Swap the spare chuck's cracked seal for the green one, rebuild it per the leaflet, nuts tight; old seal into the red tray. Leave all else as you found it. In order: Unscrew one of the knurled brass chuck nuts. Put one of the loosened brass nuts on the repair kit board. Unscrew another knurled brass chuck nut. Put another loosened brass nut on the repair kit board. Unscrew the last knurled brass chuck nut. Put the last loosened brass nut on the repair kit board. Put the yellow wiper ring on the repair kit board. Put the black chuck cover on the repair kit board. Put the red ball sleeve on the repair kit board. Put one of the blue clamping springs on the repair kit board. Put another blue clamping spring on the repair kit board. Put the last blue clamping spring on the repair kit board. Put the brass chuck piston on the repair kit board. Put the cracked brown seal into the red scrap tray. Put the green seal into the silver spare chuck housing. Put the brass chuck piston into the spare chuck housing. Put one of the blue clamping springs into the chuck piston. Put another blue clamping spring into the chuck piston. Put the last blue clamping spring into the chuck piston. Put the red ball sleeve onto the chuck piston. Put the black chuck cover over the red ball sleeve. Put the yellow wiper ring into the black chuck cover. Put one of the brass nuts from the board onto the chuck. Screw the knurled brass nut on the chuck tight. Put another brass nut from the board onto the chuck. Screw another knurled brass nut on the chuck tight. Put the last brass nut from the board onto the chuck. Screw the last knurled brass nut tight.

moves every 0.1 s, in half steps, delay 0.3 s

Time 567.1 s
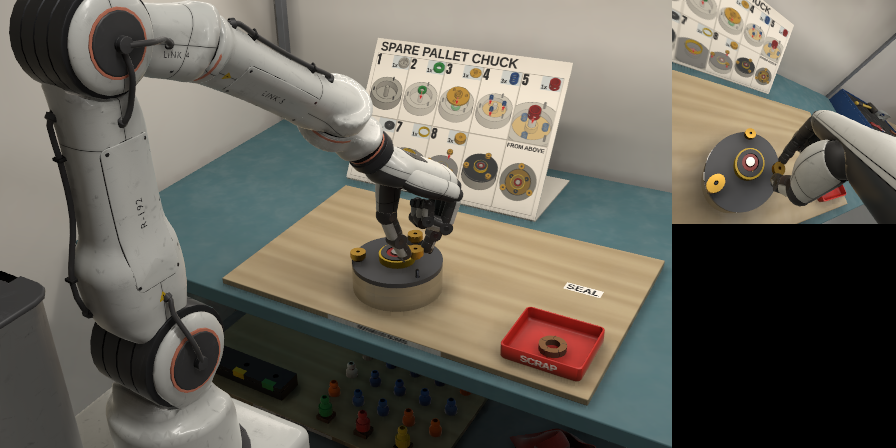C529 R523663525500600500590500544008t521546676i522587678m509564589r486560580l469559572e440549434

hold
hold
R500500500
R502502501
R503504499
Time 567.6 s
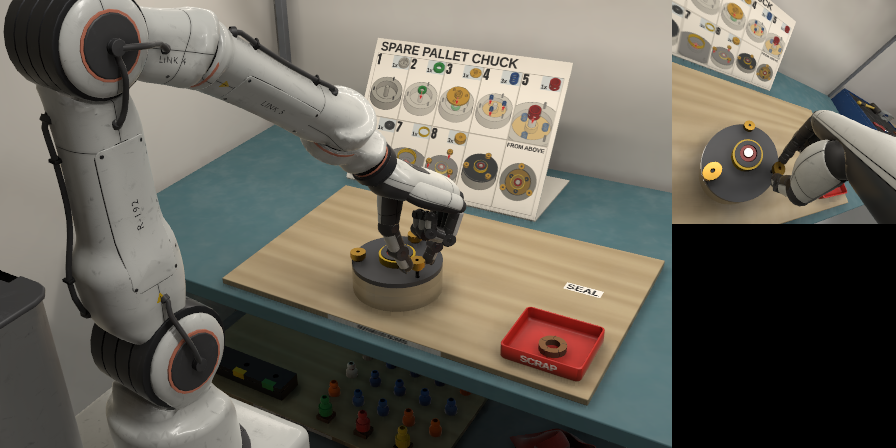C529 R523666522500600500589500545008t521546676i522587678m509564589r486560580l469559572e440549433

R503506499
R500506500
R500506500
R499508497
R501498498
